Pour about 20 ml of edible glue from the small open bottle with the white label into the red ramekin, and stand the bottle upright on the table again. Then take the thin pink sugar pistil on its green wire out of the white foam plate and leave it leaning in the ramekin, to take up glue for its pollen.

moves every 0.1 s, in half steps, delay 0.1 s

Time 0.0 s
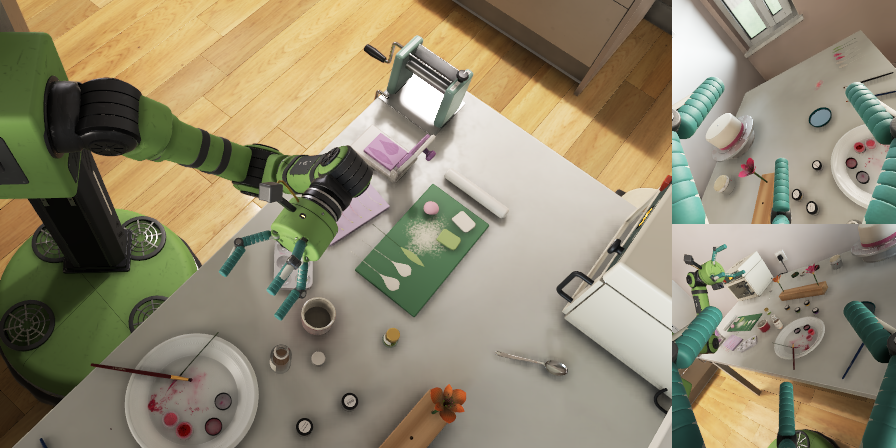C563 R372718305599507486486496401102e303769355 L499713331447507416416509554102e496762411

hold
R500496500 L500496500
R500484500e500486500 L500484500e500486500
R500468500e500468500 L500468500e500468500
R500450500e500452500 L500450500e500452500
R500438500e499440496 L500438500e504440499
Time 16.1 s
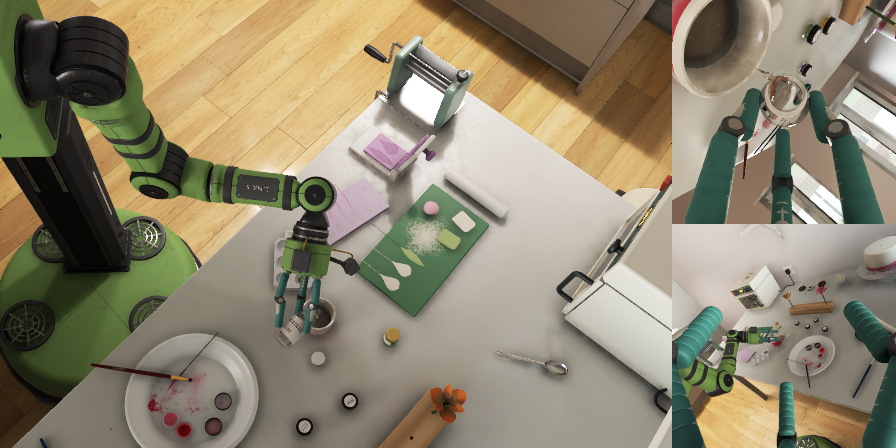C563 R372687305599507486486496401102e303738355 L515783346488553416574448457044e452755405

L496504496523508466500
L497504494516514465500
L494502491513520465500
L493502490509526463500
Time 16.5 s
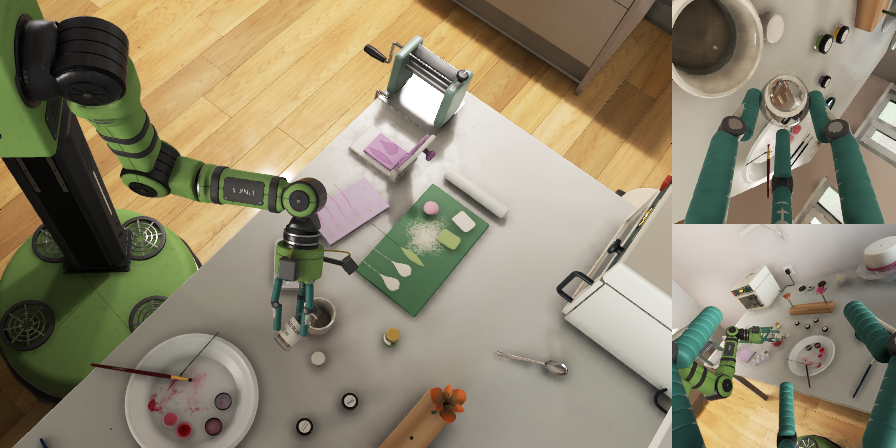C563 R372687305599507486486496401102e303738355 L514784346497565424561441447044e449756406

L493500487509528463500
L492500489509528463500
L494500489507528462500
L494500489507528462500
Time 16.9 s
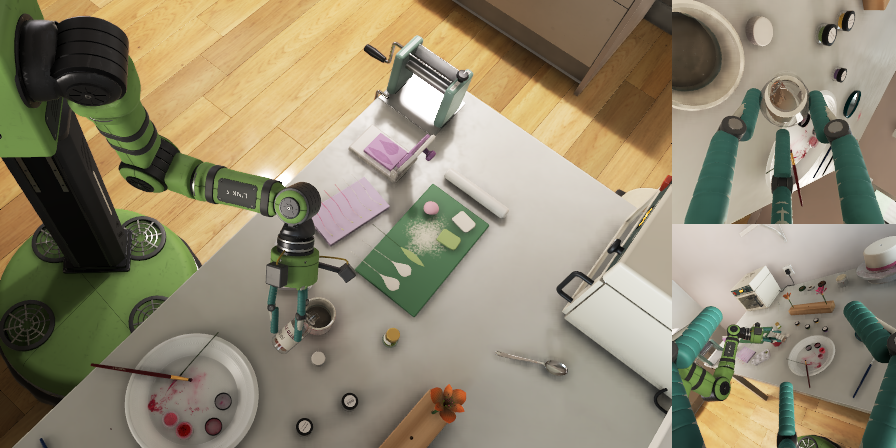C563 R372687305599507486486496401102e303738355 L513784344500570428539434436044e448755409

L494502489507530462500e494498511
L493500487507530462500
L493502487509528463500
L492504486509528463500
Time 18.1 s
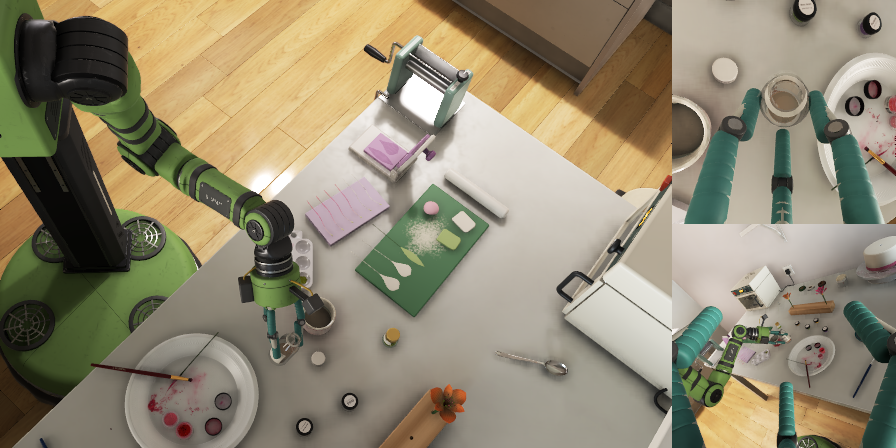C563 R372687305599507486486496401102e303738355 L510786337514575436461445427044e447754417

L494514489509528463500
L496518490507524468500
L497522494506520472500
L497522497503516480500
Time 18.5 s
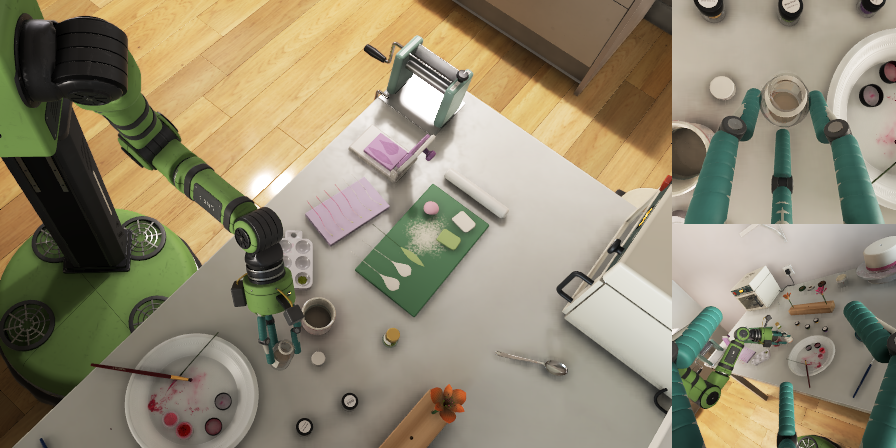C563 R372687305599507486486496401102e303738355 L509787335520575437439459432044e447753420

L499520499502510487500
L500514500
L500510500501502499500
hold
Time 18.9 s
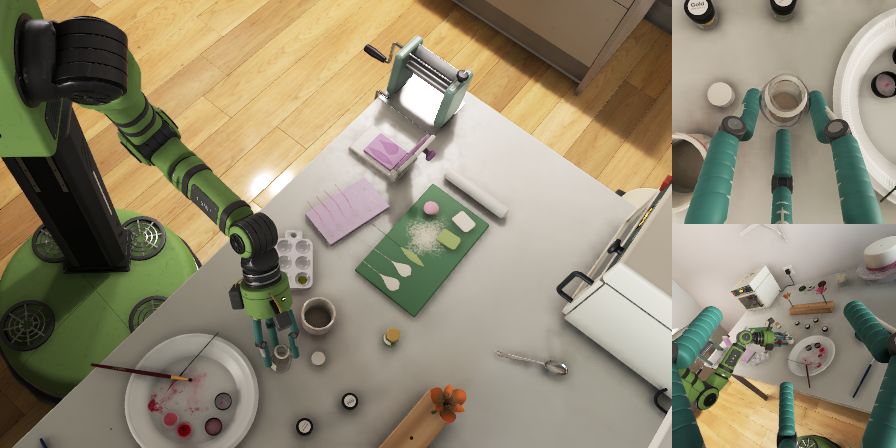C563 R372687305599507486486496401102e303738355 L508791335522574436431466436044e447753421

hold
hold
hold
hold
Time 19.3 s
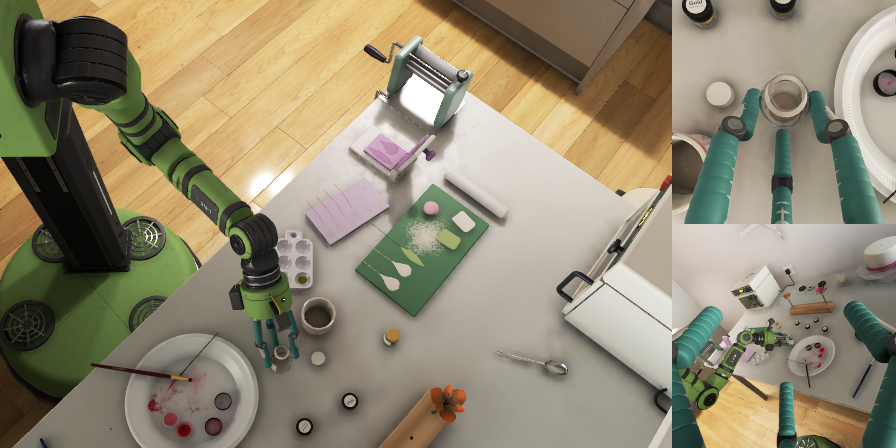C563 R372687305599507486486496401102e303738355 L508791335522574436431466436044e447753421

hold
L500502500500500500512
hold
hold
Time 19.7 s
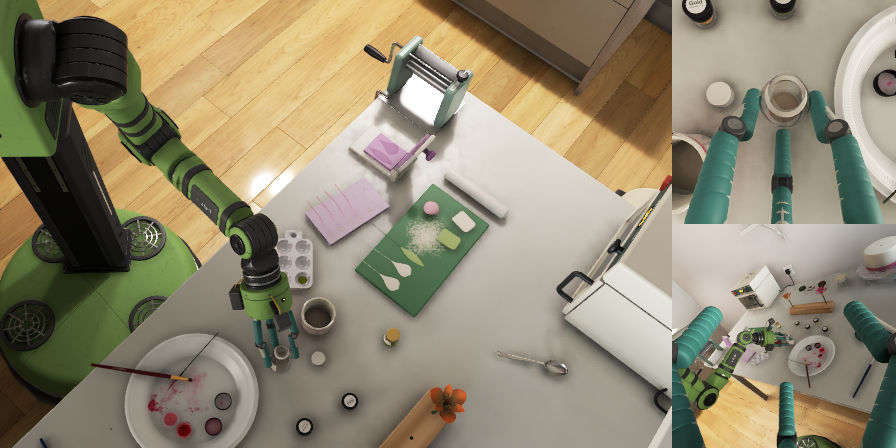C563 R372687305599507486486496401102e303738355 L508791335522574436431466436044e447753421

hold
hold
L499492501
L499482504
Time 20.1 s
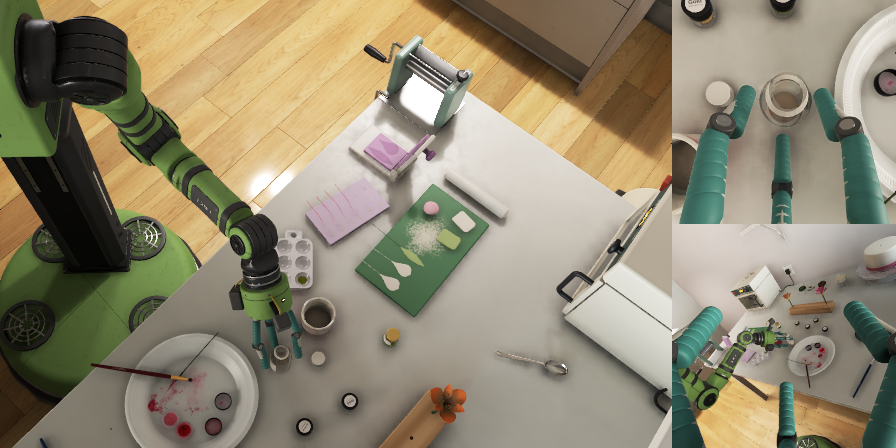C563 R372687305599507486486496401102e303738355 L508792335522574436431466436056e447753421

L494462511
L491444520e494498514
L486430528501498501500
L481426535503494506500
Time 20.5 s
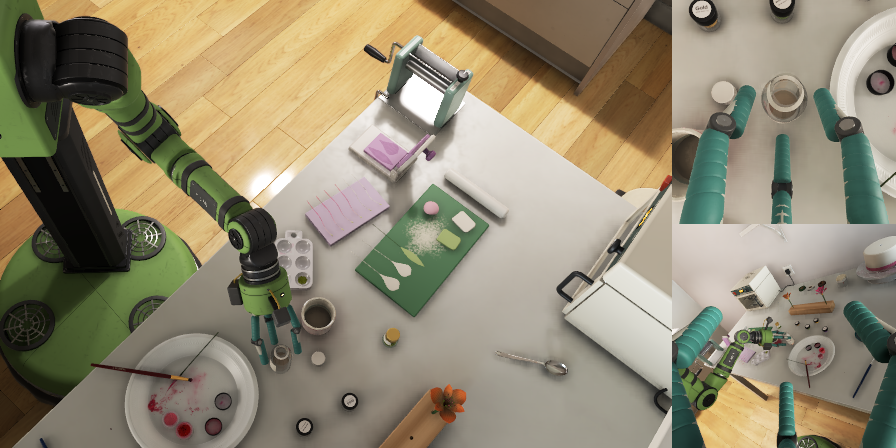C563 R372687305599507486486496401102e303738355 L508787336522574436431466436056e447753423

L477440534504486513500
L473460529507480521496
L470484521508474528500
L466500514510470533494
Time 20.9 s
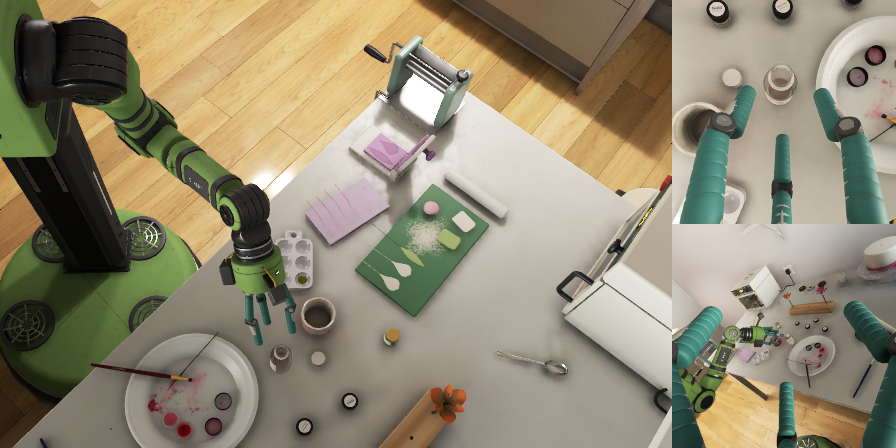C563 R372687305599507486486496401102e303738355 L504776342522576439437464432053e445752425

L466510511510468535500
L465512510511468537495
L466512511511468537500
L465512510511466537496e492506474
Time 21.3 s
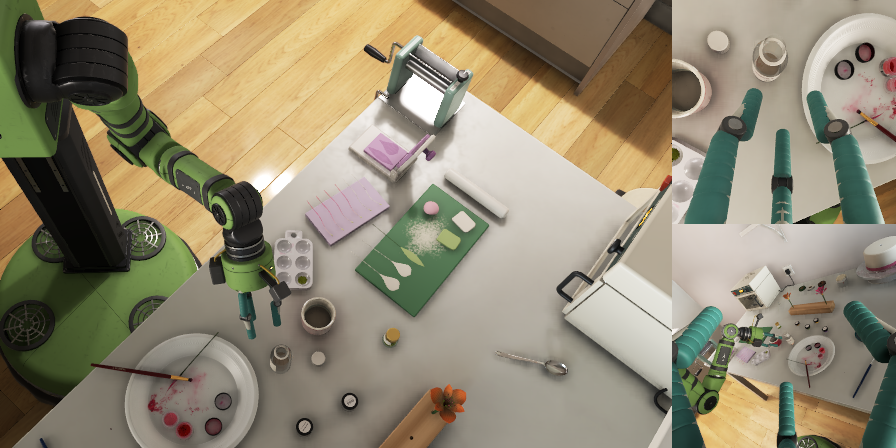C563 R372687305599507486486496401102e303738355 L499777344517583447457458420041e442754420

L463514511511466537500e506500492
L463512511511466537495e521496510
L465514512511468537500e532494521
L465512512511468537495e535492524
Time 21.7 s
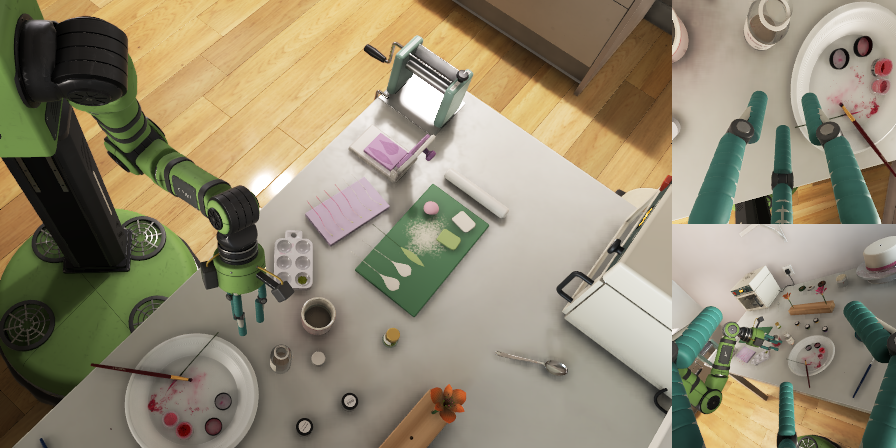C563 R372687305599507486486496401102e303738355 L493779346508589454483456412032e442754418

L465512510511468537500e535492524
L463512508510466535495e535490524
L466510508508468534500e531492523
L469510508508472531500e525492520
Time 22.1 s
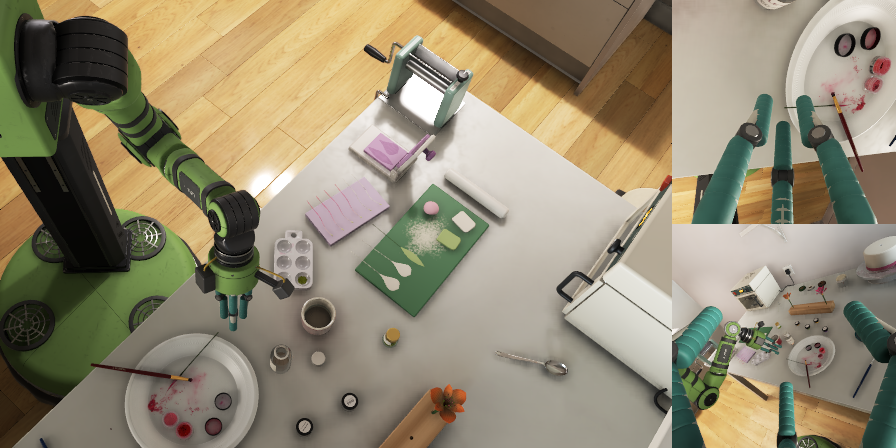C563 R372687305599507486486496401102e303738355 L487781348497592460508461408022e448753421

L476506507507478524500e520492514
L484506504506486517500e517492511
L491504503504492510500e510496507
Le506498503
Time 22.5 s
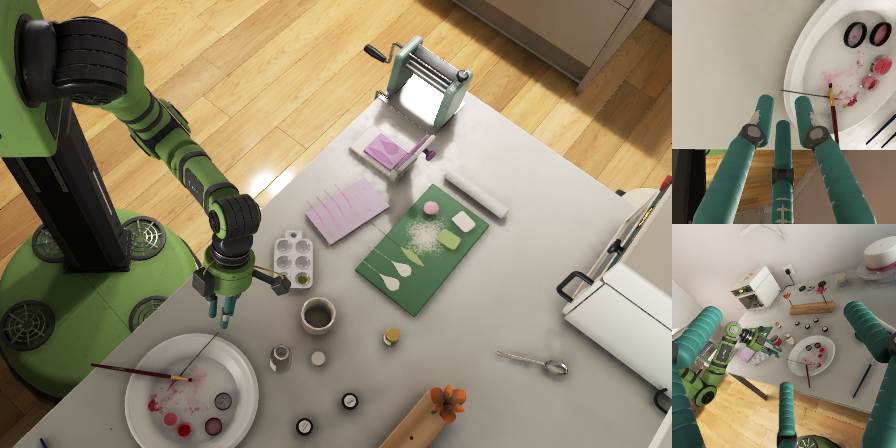C563 R372687305599507486486496401102e303738355 L482782349489592463527467409022e451752424

hold
hold
L499504499e504498507
L499512496497500500493e507496510
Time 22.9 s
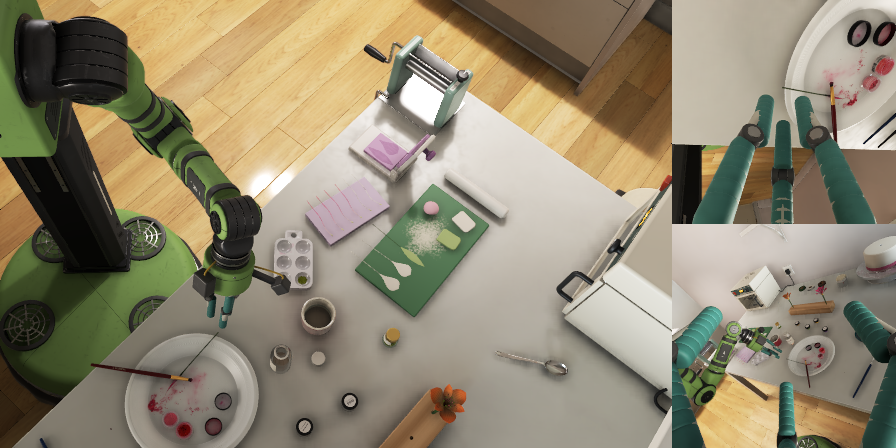C563 R372687305599507486486496401102e303738355 L482782349488592464529469409022e452751425

L497526491
L497538489497500500489
L496544487
L494544486
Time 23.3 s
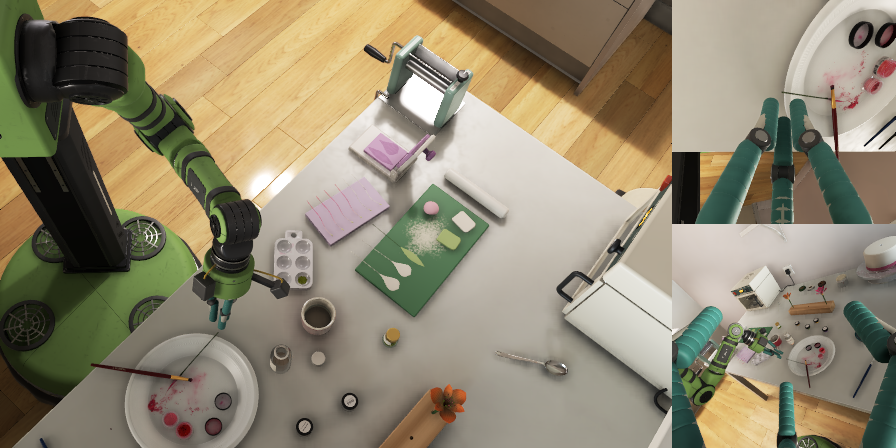C563 R372687305599507486486496401102e303738355 L482786348487592463529468410010e452751426

L496536487
L497528489
L499518493
L499512496
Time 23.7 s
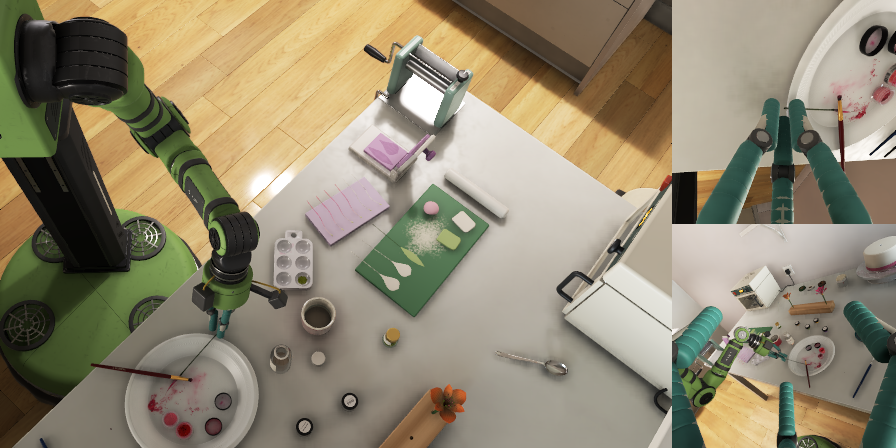C563 R372687305599507486486496401102e303738355 L481792346487592463528467410010e451752425

hold
hold
hold
L500500500500500500489
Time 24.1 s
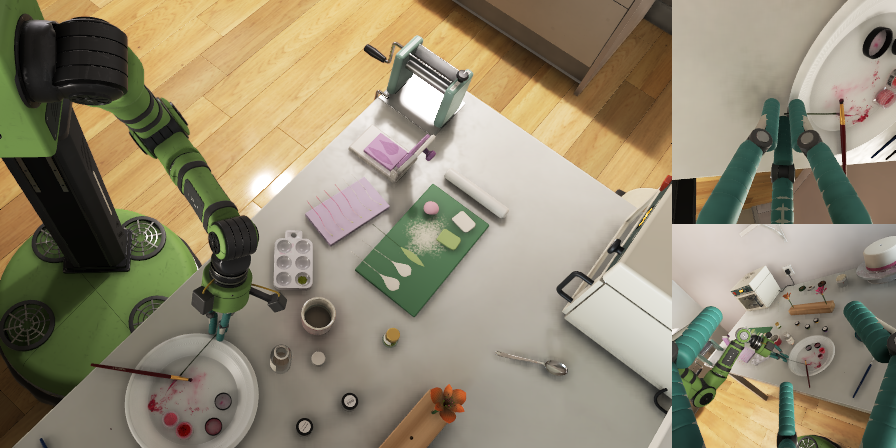C563 R372687305599507486486496401102e303738355 L481794345487592463528467410010e451752424

hold
hold
hold
hold
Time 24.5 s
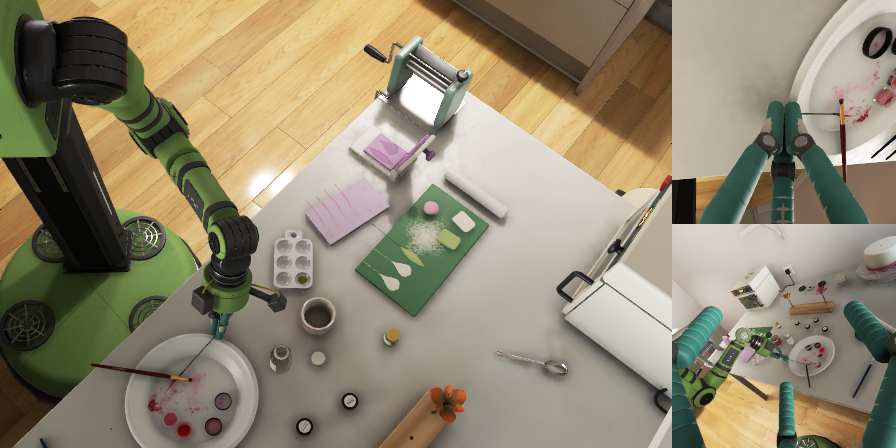C563 R372687305599507486486496401102e303738355 L481794345487592463528467410002e451752424

hold
L497498503
L494496506503500497500
L487494510504500496500
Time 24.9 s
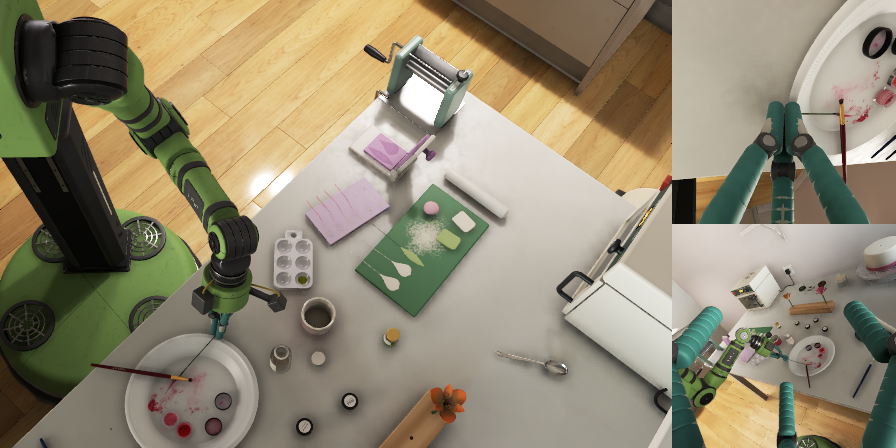C563 R372687305599507486486496401102e303738355 L481793345488592463528467410002e450752425

L483490514509502494500
L481486518510502493500
L484480524513502490500
L491476528516502487500e515490519
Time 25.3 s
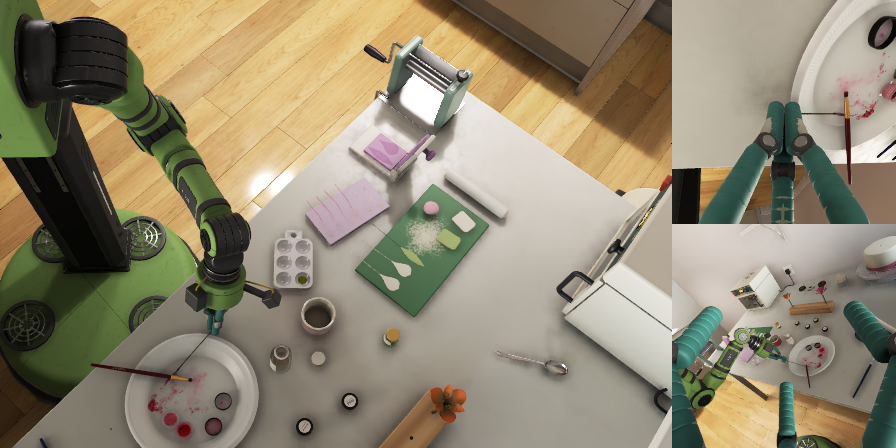C563 R372687305599507486486496401102e303738355 L479792347490594466527470409002e449751426

L497472534517502486500e534484526
L508470540517502486500e551476534
L521470544513500490500e546476536
L539466548506498494500
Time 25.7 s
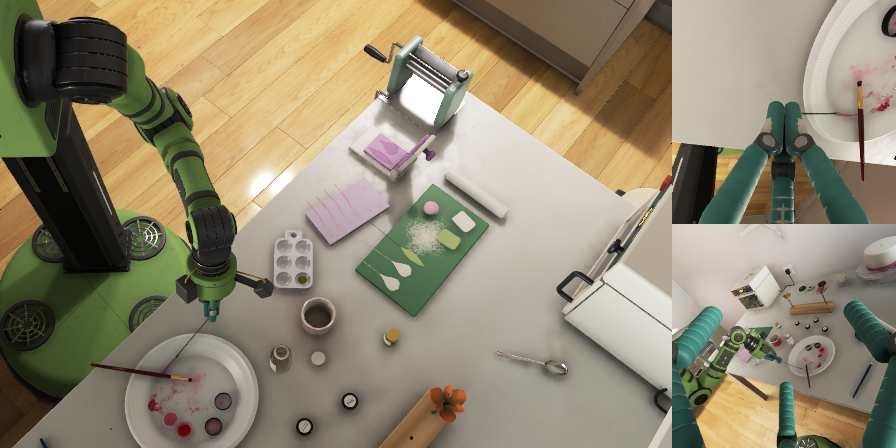C563 R372687305599507486486496401102e303738355 L478788352497597475524476406002e453749430

L556464551499498499500
L580460550493504493500
L601458546492508483500
L620460542492514472500
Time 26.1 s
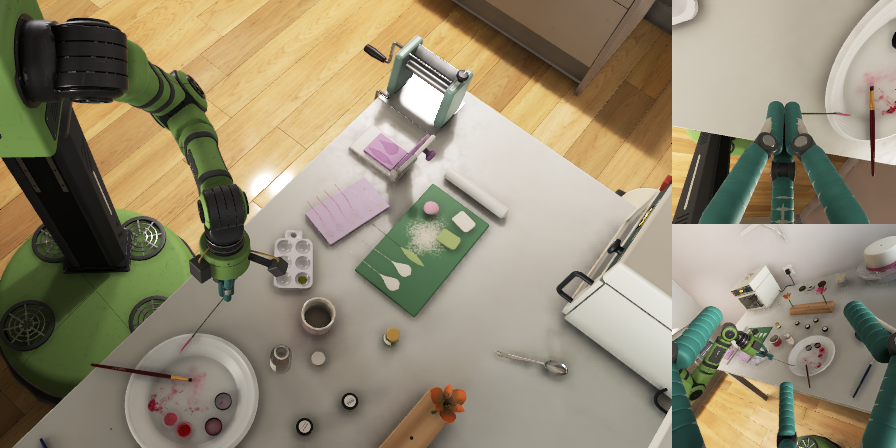C563 R372687305599507486486496401102e303738355 L486782360500597476524476406002e459745436

L630462538492518463500
L634464536492520460500
L634464536492522458500
L635464538492522458500
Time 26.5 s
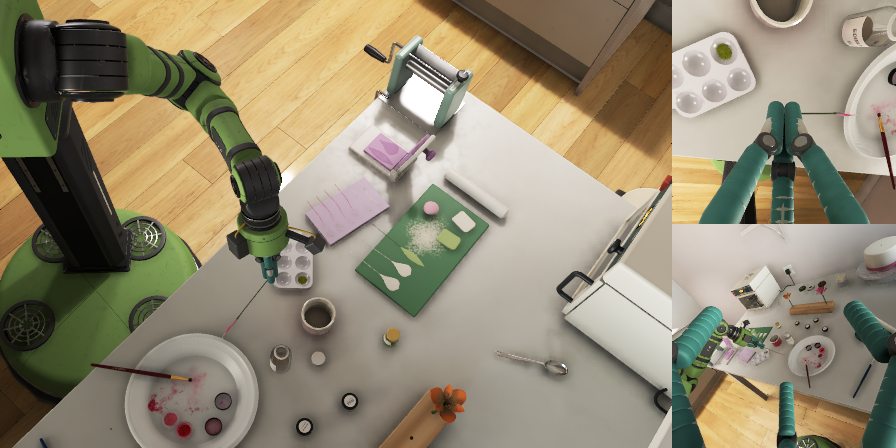C563 R372687305599507486486496401102e303738355 L506776367514595470510469405002e464739443

L635464538492522458500
L634464536492520458500
L628464533492520460500
L606470528493516465500
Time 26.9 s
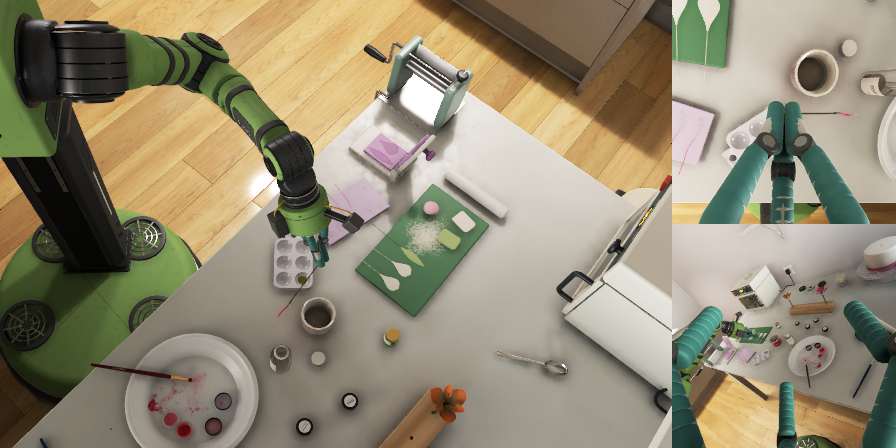C563 R372687305599507486486496401102e303738355 L528770373531588463490464407002e468733448

L580478522495512475500
L547488513
L523494506499504493500
hold
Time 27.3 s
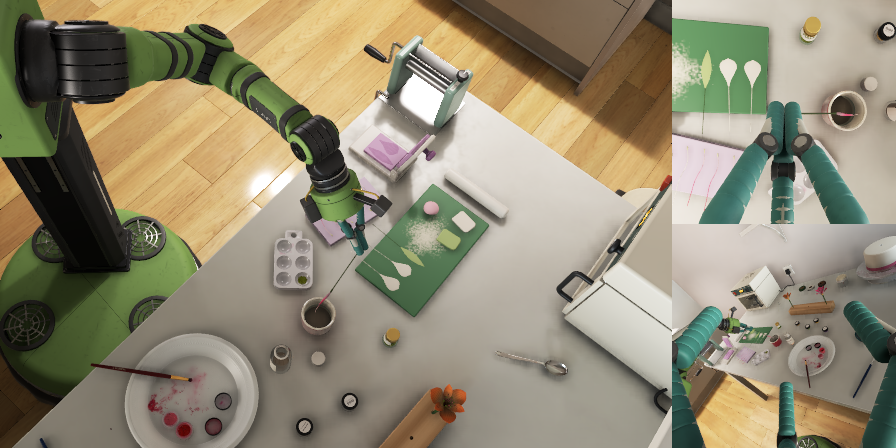C563 R372687305599507486486496401102e303738355 L543766377542580457477464410002e470730450

L500500500
hold
hold
hold
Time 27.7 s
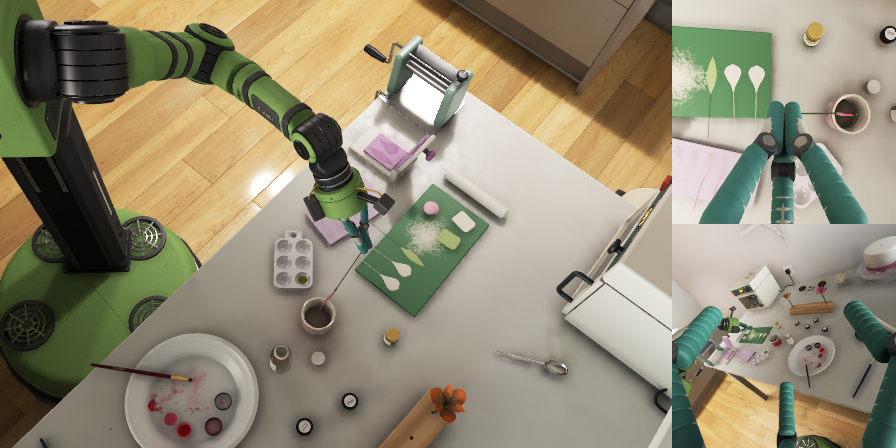C563 R372687305599507486486496401102e303738355 L544765377542580457476464410002e470730450

L496504496503500497500
L492508491506500494500
L486518483513500490500
L480526477517500486500
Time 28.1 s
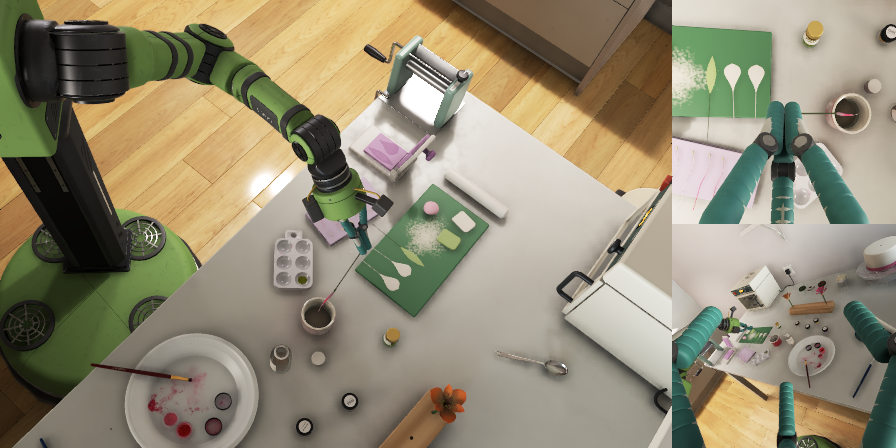C563 R372687305599507486486496401102e303738355 L543766377543580458476466409002e470730450

L479530473517500486500
L479530476514500489500
L482524479510500493500
L485522484506500494500
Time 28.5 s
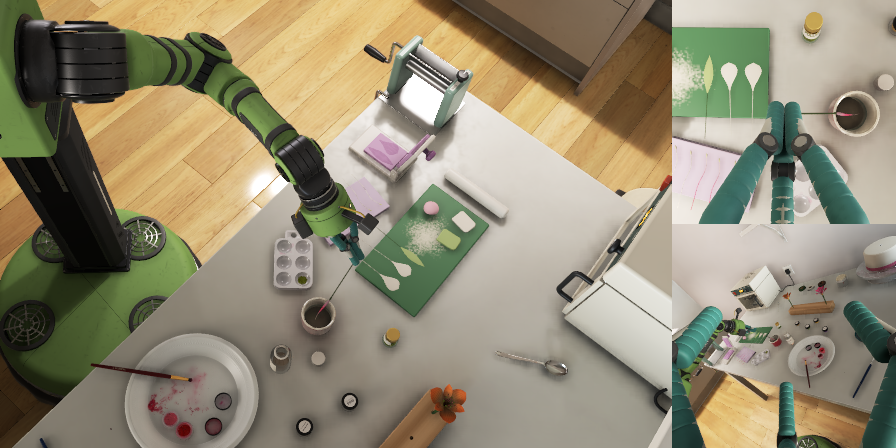C563 R372687305599507486486496401102e303738355 L540770373549580465473476407002e469733447

L490516487503500497500
L494512491
L499506496
L499504499
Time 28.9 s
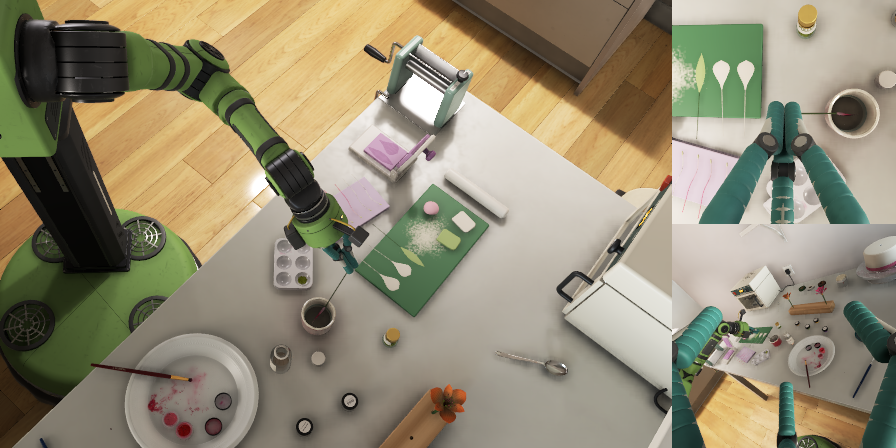C563 R372687305599507486486496401102e303738355 L538773371551580467473479406002e468736445

hold
hold
hold
hold
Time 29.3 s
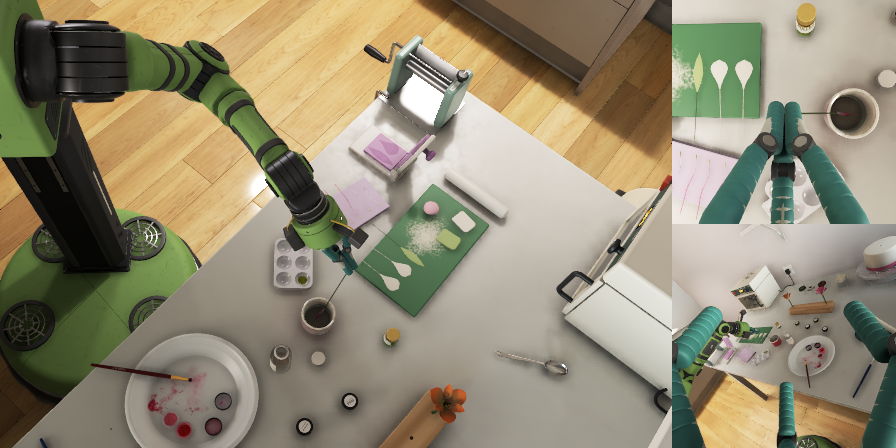C563 R372687305599507486486496401102e303738355 L538774370551580467473479406002e467736445

L500500500500500500511
hold
hold
hold
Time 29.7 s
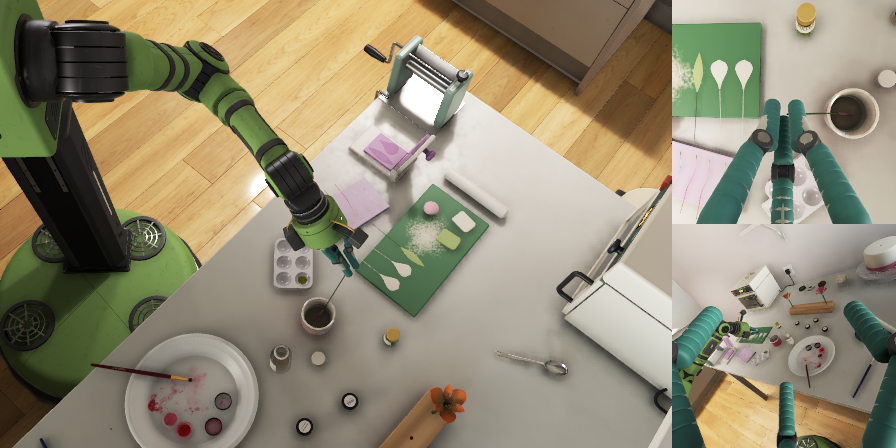C563 R372687305599507486486496401102e303738355 L538774370551580467473479406016e467736445

L499498501
L496494504
L491484508500500500513
L486468517
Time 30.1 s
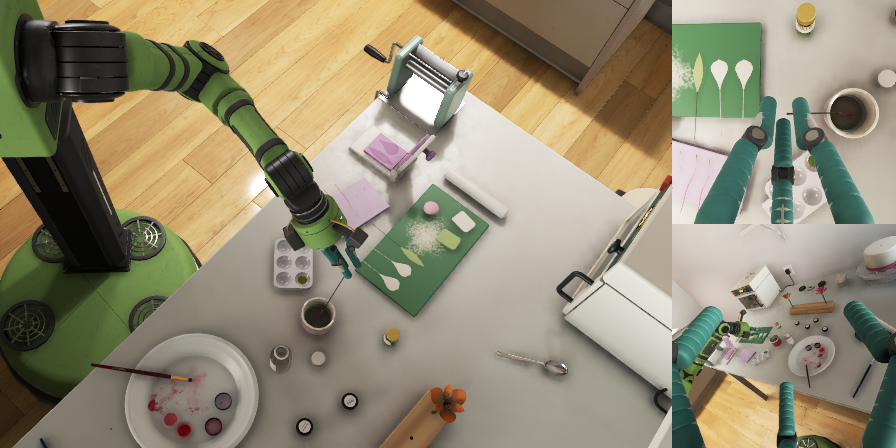C563 R372687305599507486486496401102e303738355 L538773371551580467473479406017e467736445

L480452525500500500534
L478438538e491470540
L480434542500500500517e491464542
L484444538
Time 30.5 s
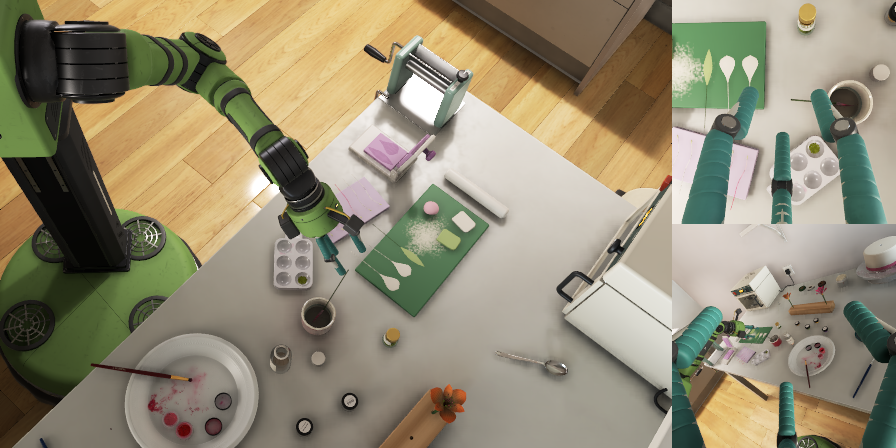C563 R372687305599507486486496401102e303738355 L535767374551580467473479406051e466733449

L490460527
L494478514
hold
hold
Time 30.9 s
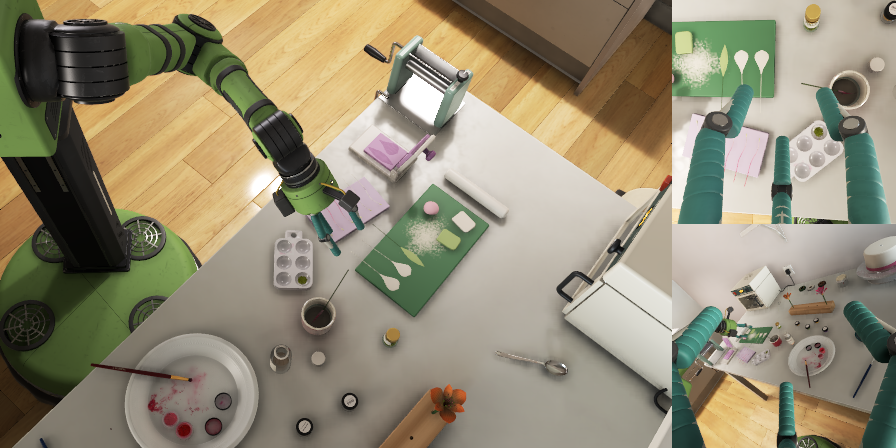C563 R372687305599507486486496401102e303738355 L533759379551580467473479406060e464729454

hold
hold
hold
hold
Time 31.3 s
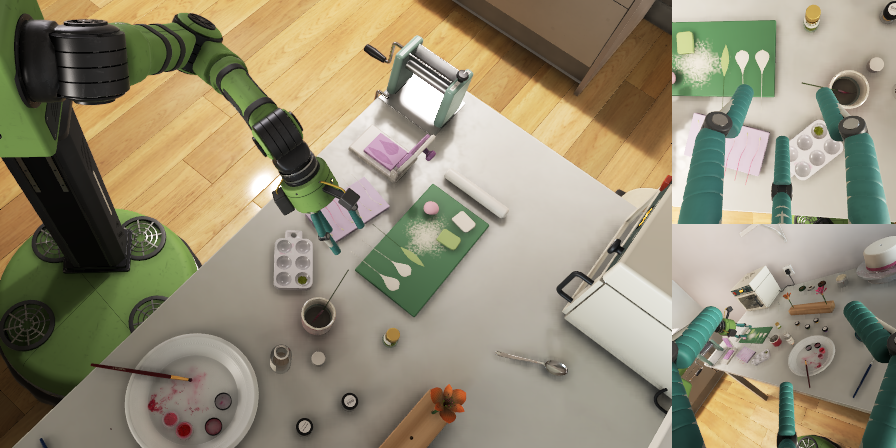C563 R372687305599507486486496401102e303738355 L533759380551580467473479406060e464729454

hold
hold
hold
hold
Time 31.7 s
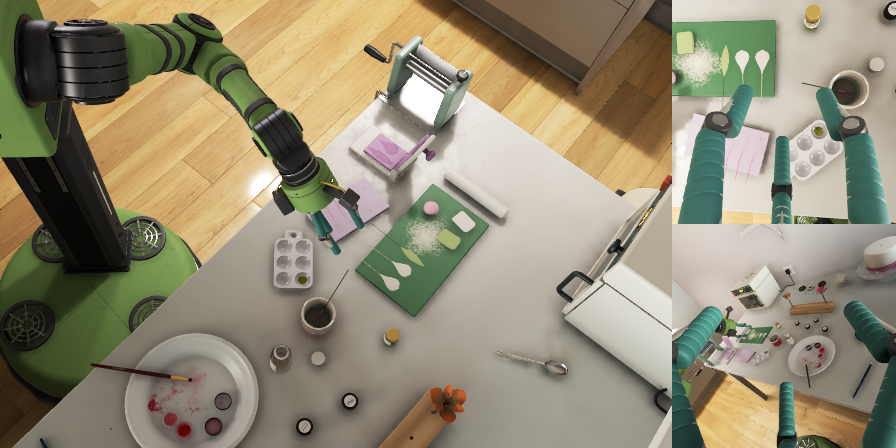C563 R372687305599507486486496401102e303738355 L533759379551580467473479406060e465729454

hold
hold
hold
hold
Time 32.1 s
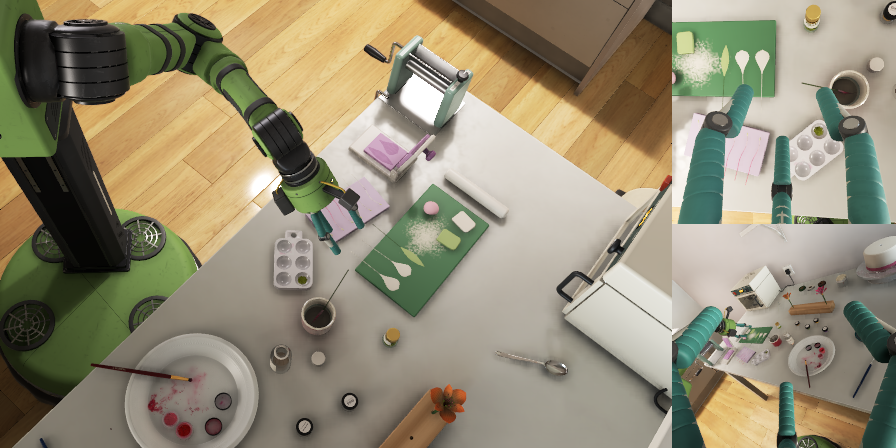C563 R372687305599507486486496401102e303738355 L533759379551580467473479406060e465729454

hold
hold
hold
hold
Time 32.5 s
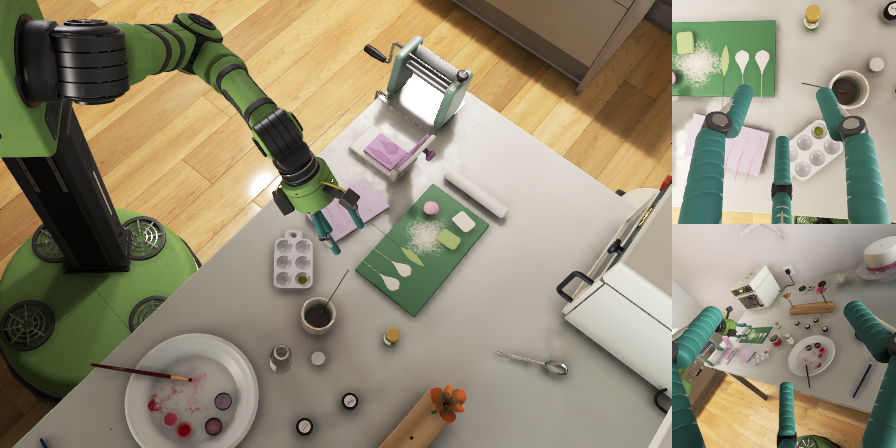C563 R372687305599507486486496401102e303738355 L533759379551580467473479406060e465729454

done
